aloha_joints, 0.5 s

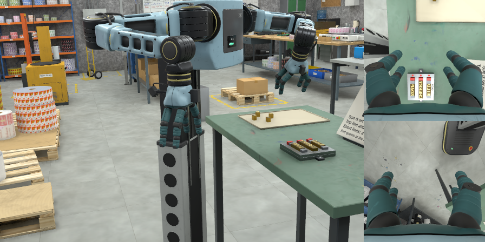R joints 91 147 -103 138 -99 82 82, 151 -482 1071, 0 0 -100, 0 100 0, 112, tips 19 -66 131, 19 66 131, -19 66 131, -19 -66 131. L joints 81 57 -96 135 90 -105 -57, 266 227 1078, -28 31 -91, 74 68 0, 82, tips 19 49 131, 19 -49 131, -19 -49 131, -19 49 131. Torso joints 857. Base. Camera 627 -1361 1369, -46 85 -25, 88 46 -4
[1.418, 0.992, -1.672, 2.353, 1.573, -1.839, -1.003, 0.73, 0.019, 0.049, 0.131, 0.019, -0.049, 0.131, -0.019, -0.049, 0.131, -0.019, 0.049, 0.131, 1.585, 2.558, -1.789, 2.403, -1.736, 1.439, 1.428, 1.00, 0.019, -0.066, 0.131, 0.019, 0.066, 0.131, -0.019, 0.066, 0.131, -0.019, -0.066, 0.131, 0.857, 0.000, 0.000, 0.000]

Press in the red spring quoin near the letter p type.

done
